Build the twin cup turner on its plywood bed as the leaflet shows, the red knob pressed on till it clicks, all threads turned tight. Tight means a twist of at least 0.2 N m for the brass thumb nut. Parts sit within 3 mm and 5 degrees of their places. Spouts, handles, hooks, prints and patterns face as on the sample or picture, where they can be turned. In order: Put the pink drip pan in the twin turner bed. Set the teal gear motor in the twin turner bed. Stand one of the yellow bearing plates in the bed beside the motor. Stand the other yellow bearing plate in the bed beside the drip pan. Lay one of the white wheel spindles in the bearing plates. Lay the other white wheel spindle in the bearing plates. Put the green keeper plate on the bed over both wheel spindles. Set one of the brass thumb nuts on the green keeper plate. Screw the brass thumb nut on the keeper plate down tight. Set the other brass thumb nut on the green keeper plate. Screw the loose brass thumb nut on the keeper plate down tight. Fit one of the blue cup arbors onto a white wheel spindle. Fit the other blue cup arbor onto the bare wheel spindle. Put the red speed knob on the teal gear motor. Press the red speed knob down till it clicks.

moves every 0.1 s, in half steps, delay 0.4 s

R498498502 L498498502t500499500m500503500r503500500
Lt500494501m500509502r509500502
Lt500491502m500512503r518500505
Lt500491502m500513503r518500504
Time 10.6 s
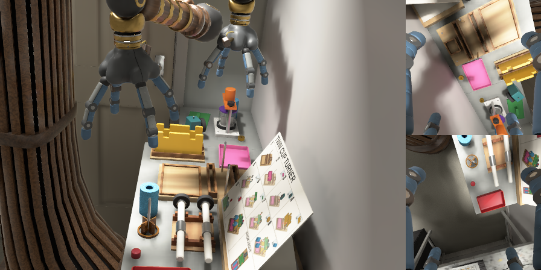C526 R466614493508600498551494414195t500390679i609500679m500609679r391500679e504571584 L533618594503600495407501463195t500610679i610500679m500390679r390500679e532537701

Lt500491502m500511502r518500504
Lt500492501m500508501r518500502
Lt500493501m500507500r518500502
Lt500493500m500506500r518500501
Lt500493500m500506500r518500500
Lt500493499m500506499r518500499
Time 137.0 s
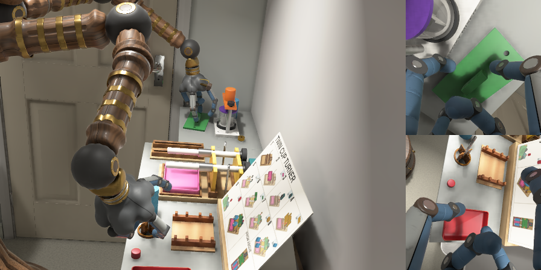C526 R478663463528582550587500451045t500468679i609500679m500532679r526500613e458564522 L512699711520598496483499402080t500550679i552500679m500450679r526500614e406578719

Lt500487500m500510500
Lt500485500m500507502
L498496498m500507502
Lm500509501
Lt500497499m500510499
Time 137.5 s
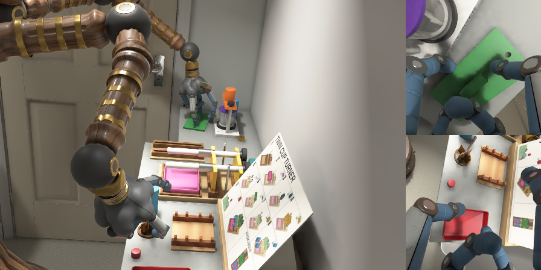C526 R478663462528582550587500451045t500468679i609500679m500532679r526500613e458564522 L512699711520598496483500402079t500549679i552500679m500451679r526500614e406578719

Lt500497499m500511499
Lm500512497
Lt500497499m500514496
Lt500496498
Lt500494497
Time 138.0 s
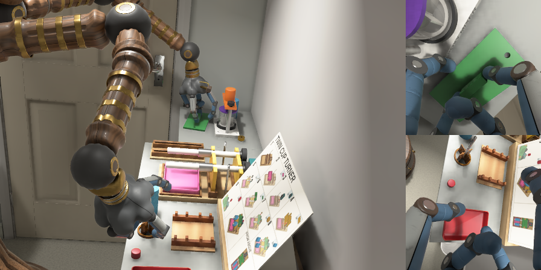C526 R478663463528582550587500451045t500468679i609500679m500532679r526500613e458564522 L512699711520598496483500402051t500535679i552500679m500464681r526500614e407578719

Lt500491496
Lt500489495
L498494498t500487494
L496476497
L495456493
L489440480500498500500
L481432463500496500500
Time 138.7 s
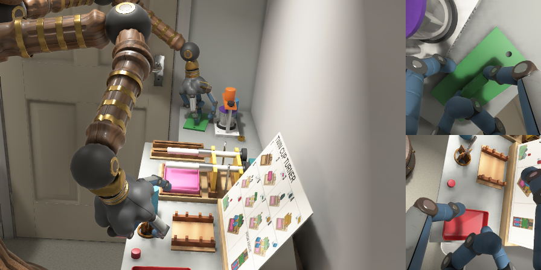C526 R478663463528582550587500451045t500468679i609500679m500532679r526500613e458564522 L512699711520598496483500402048t500536679i552500679m500467681r526500614e407578719

L476428446500496500500
L472430431500494500500
L479440414500494502500
L488452403500494502500e517472482
L498462396500494500500e525488482
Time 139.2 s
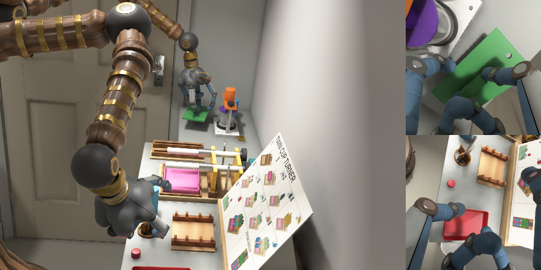C526 R478663463528582550587500451045t500468679i609500679m500532679r526500613e458564522 L510686705521598497485500401048t500533678i552500679m500465682r526500614e404568719

L502468395498496500500e537484471
L506470394498498502500e541496472
L508472394500496502500e542512474
L510476392500496500500e548508467
L510478392500496500500
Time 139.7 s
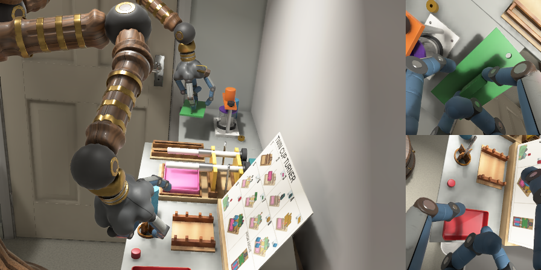C526 R478663462528582550587500451045t500468679i609500679m500532679r526500613e458564522 L507673680521598498490500400048t500533678i552500679m500465682r526500614e404554715

L512480393
L515480391498498500500
L514482393
L514482395500498500500
L514482393500496498500
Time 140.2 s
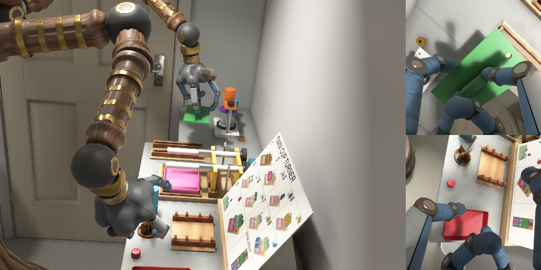C526 R478663463528582550587500451045t500468679i609500679m500532679r526500613e457564522 L510666648520598499494500400048t500533678i552500679m500465682r526500614e419551703

L514482393
L514482395500498500500
L514482395500496500500
L516484395
L518482394500498498500
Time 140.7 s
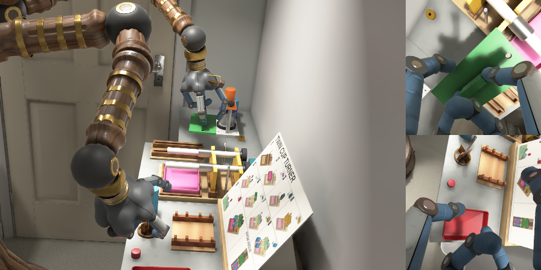C526 R478663462528582550587500451045t500468679i609500679m500532679r526500613e457564522 L515663621521598499497500400048t500533678i552500679m500465682r526500614e430550691

L524482396
L533484404498498500500
L553492433498498500500
L564502463500498498500
L546522489
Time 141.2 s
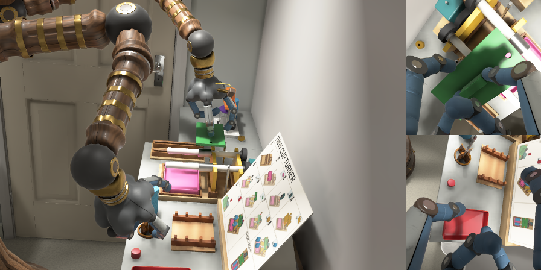C526 R478663462528582550587500451045t500468679i609500679m500532679r526500613e457564522 L521658589521598501500501400048t500533678i552500679m500465682r526500614e445552666

L522532501
L505522505
L499504504
hold
hold
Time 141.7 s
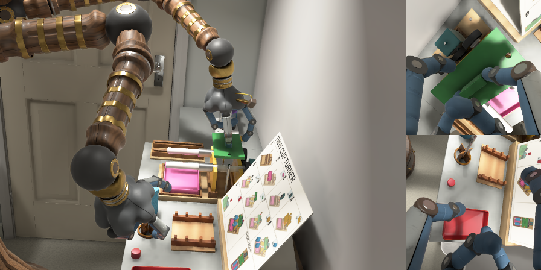C526 R478664462528582550587500451045t500468679i609500679m500532679r526500613e457564522 L534662579520598501501501400048t500533678i552500679m500465682r526500614e452560653

hold
hold
L495498503
L495498505
hold
hold
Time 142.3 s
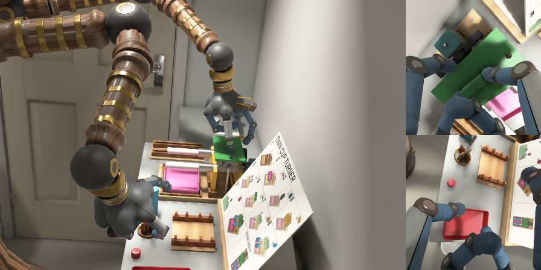C526 R478663462528582550587500451045t500468679i609500679m500532679r526500613e457564522 L534663579521598501501500400048t500533678i552500679m500465682r526500614e453561653

L498498500
hold
L496500499
L496504499504500501500
L496508499506498501500
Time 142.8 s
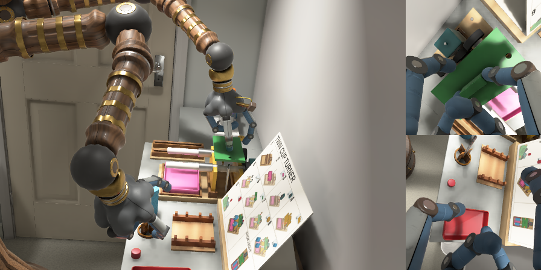C526 R478663462528582550587500451045t500468679i609500679m500532679r526500613e457564522 L534663580521598501501500400048t500533678i552500679m500465682r526500614e452561653

L498508500504498501500
L498506500504498501500e508506477
L496506499504498501500
L496506499
L498508502
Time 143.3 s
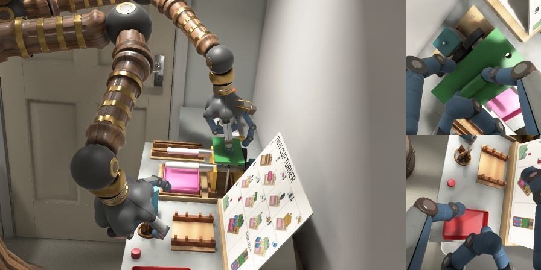C526 R478663462528582550587500451045t500468679i609500679m500532679r526500613e457564522 L534665579520598503502503400048t500533678i552500679m500465682r526500614e453561651

L498508502
L498508502
L496508499
L496508499
L498508502
